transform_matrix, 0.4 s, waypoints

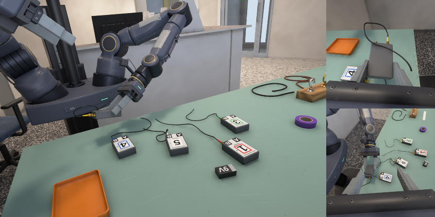R 501 -110 345, -15 73 -67, 98 21 0, 74. L 401 8 98, 10 -86 -49, -97 2 -23, 54. Camera 1022 -207 362, -76 52 -40, 59 80 -9
right matrix: -0.138 0.979 -0.153 0.501 0.657 0.206 0.725 -0.110 0.741 0.000 -0.672 0.345; gripper: 0.074
left matrix: -0.210 -0.973 0.096 0.401 -0.502 0.023 -0.865 0.008 0.839 -0.230 -0.493 0.098; gripper: 0.054

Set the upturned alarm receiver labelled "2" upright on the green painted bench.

left matrix: -0.495 -0.867 0.062 0.426 -0.286 0.095 -0.953 0.016 0.820 -0.490 -0.295 0.152; gripper: 0.045
